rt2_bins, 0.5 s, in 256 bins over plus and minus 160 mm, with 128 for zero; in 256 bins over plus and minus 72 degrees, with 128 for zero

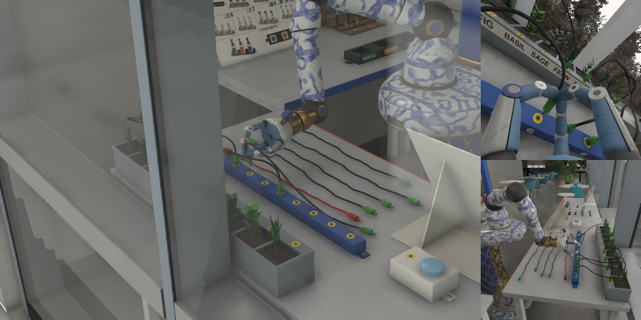R 638 -96 100, 99 5 -14, 6 -99 10, 1, tips 0 -13 131, 2 2 134, -8 6 132. Base. Camera 1644 1354 1013, -50 -73 -47, -81 59 -5

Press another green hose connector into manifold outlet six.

0 128 128 125 128 128 128 255 128 127 129 130 129 131 126 130 131 128 128 128
